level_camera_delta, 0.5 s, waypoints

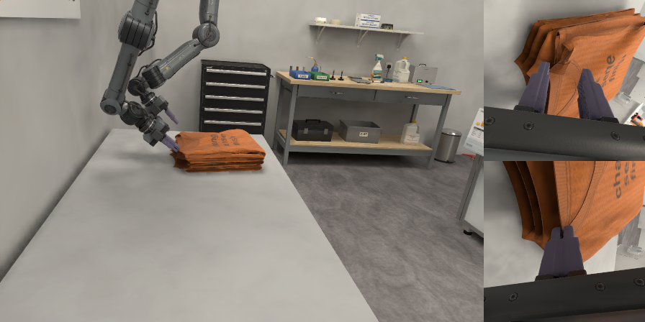R -221 464 1351, 74 64 22, 61 -77 19, 2. L -267 420 1513, 66 75 8, 74 -67 9, 38. Base. Camera 1344, 3 35 94, 100 -8 0

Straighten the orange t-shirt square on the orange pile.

R500501500500500500498 L500500500500500500500 B500500500
